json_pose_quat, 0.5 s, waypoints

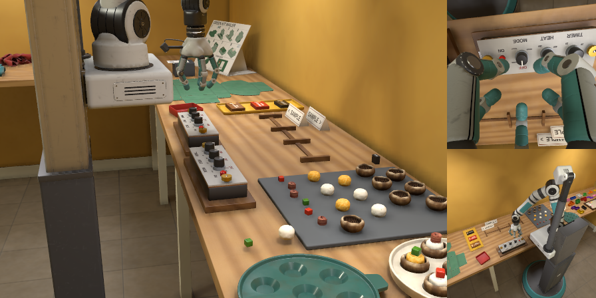R 305 284 197, 0 0 -100, 89 45 0, 62, tips 0 -39 147, 37 -12 147, 23 31 147, -22 31 147, -36 -12 146. Base. Camera -33 -1287 528, 25 91 -32, 96 -26 -1
{"arm": {"position": [0.305, 0.284, 0.197], "rotation": [0.002, -0.523, -0.853, 0.002], "gripper": 0.062, "thumb": [0.000, -0.039, 0.147], "index": [0.037, -0.012, 0.147], "middle": [0.023, 0.031, 0.147], "ring": [-0.022, 0.031, 0.147], "little": [-0.036, -0.012, 0.146]}, "base": [0.000, 0.000, 0.000]}

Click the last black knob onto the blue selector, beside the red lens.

{"arm": {"position": [0.305, 0.282, 0.197], "rotation": [0.002, -0.528, -0.849, 0.001], "index": [0.036, -0.012, 0.147], "middle": [0.022, 0.031, 0.146], "ring": [-0.022, 0.032, 0.146], "little": [-0.037, -0.012, 0.146]}}
